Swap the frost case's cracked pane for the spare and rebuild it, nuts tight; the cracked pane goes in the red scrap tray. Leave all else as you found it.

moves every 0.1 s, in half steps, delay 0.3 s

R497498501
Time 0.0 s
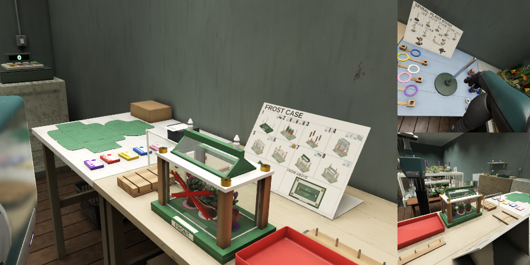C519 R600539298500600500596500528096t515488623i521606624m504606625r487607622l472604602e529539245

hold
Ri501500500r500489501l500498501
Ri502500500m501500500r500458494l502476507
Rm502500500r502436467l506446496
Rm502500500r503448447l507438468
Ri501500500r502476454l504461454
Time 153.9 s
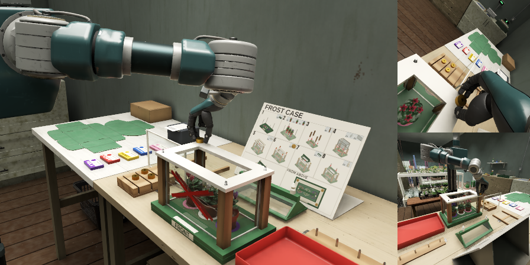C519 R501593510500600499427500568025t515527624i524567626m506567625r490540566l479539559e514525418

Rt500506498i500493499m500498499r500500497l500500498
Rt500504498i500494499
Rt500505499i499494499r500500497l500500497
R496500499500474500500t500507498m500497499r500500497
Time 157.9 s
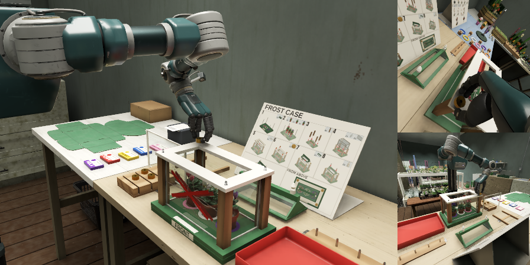C519 R501592510500600501560501420031t515524625i524570626m506569626r490541562l478540557e502514456

R496500499500614500500
R499500497502612501500r500499501
R499500497502612501500l500499501
R499500497500614500500
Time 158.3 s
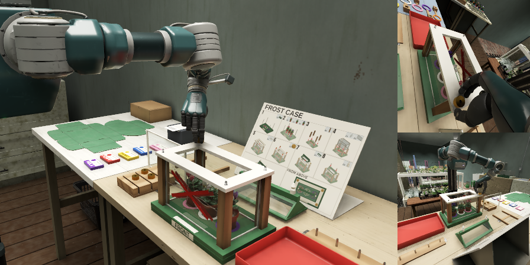C519 R501592510500600500479500402031t515524625i524570626m506569626r490541565l478540558e499520459

R496500499500614500500
R498500499501614498500
R498500499503612499500
R496500501503612499500t500504499i500498499m500498499
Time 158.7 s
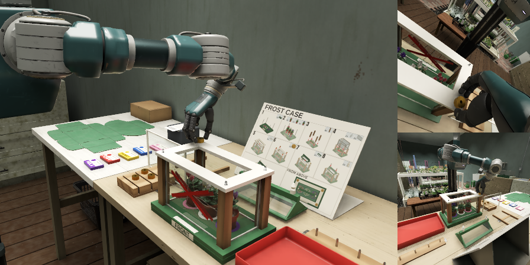C519 R501592510500600500412500452031t515524625i524570626m506569626r490540566l478539559e505525449

R496500501503614499500t501508498i499496499m500496498r500500498l501500499
R496500501503588499500t500505500i500495500m500495500r500501500l501500500
R494498500502540501500r500500501
Rt499501501i500502500m500497501r500500501
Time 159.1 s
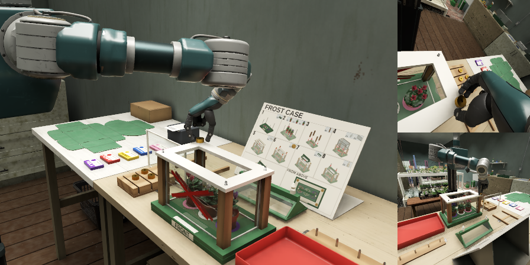C519 R501593510500600499406500535030t515524624i524569625m506569625r490540566l478539559e513525428

R497500501503500499500t501500500i500500499m500500499
Rt501505499i500498500m500499499r500500498l500500499
R496500499i500497500r500500497l500500497
Rt500504499
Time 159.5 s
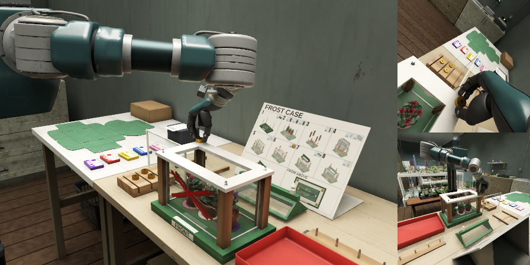C519 R501593510499600499427500569022t515528625i524565625m506564625r490540566l479539559e514523418

Rr500500497
Rt500505498i499497499m500499499r500500497l501501498
R493500502t501506498m500498499l501501498
Rr500500497l501501498
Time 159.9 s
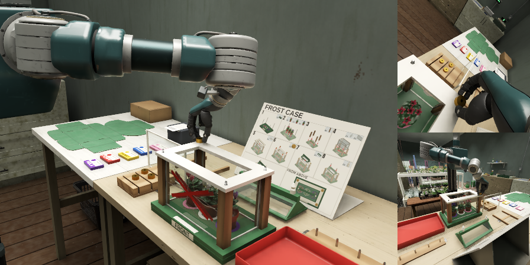C519 R501593510500600501427500569020t515530624i524565625m506564625r490540563l479539557e514523418

Rt501508498i500497499m500498500r500500497l500500498
Rt501509498i500496499m500498500l500500498
Rt501511497m500497499r500501497l500500498
R494498500498492499500m500497499l500501498
R496498501498452499500i499496499
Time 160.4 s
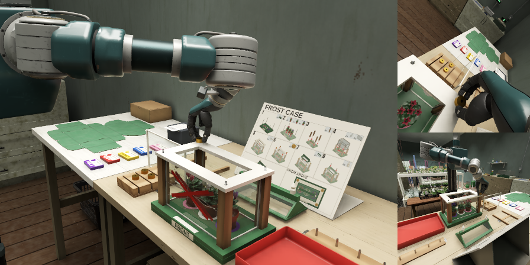C519 R501593510500600500427500569019t515529624i523564625m506563624r490540560l479540554e514523418

R496498501500410500500r499501499
R494498500500390500500i499495499l500501499
R494498500498384499500r499501499
R494498500498384499500r500502499
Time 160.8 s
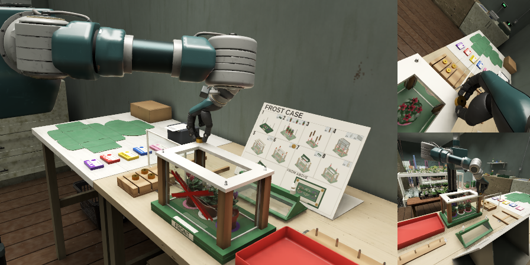C519 R501593510500600500418500557018t515530624i524564625m506563624r490541557l479541552e514524422

R494498500498384499500
R494498500498384499500
R494498498498384499500
R494498498499384497500
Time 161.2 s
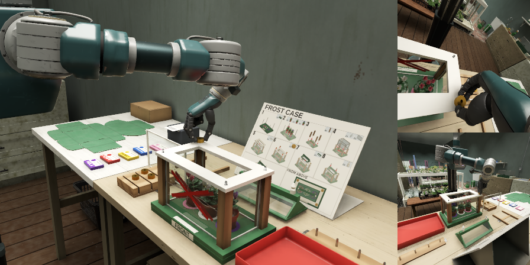C519 R501593511500600501403500477018t516530624i523564625m506562624r490542556l478542551e508526443

R496498501499384497500e477470537
R496498501499384497500
R496496501499386497500
R497498501498386499500
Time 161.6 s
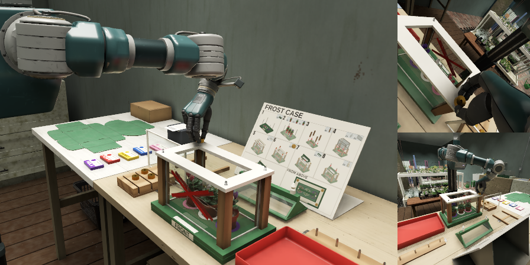C519 R501593511500600501454500411018t517530624i523564625m506562624r490543556l478542551e501523457

R497498501498384499500t498510497
R497496501501384498500
R497496501501384498500
R497496501501384498500
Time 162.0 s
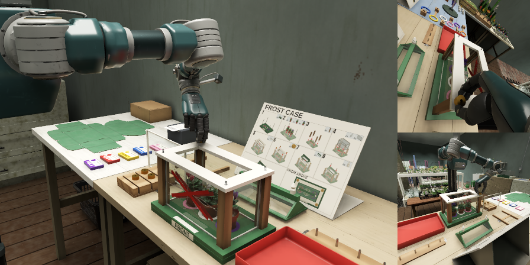C519 R501593510499600500537500407018t517531624i523565625m506562624r490543556l478542551e500516459

R499496502500386500500
R499496504500388500500t500509498i500494498m500496499
R499496504501386498500e523466423
R497496503501386498500
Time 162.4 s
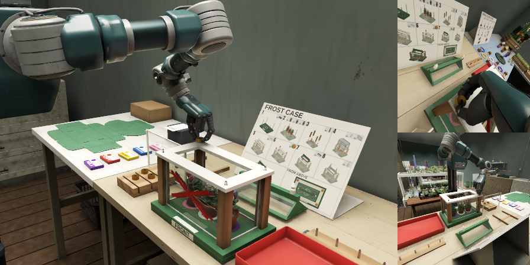C519 R501593510500600500595500469018t515531623i523565625m506563625r490543556l478542551e505507450

R497498503500394500500t502508498i499497499m500498499
R497498501500436500500t501503499i499499500m500499499
R497496503500488500500t500500499i500501500m500501500e505508485
R496496505500548500500t499499500i500501500m500502500
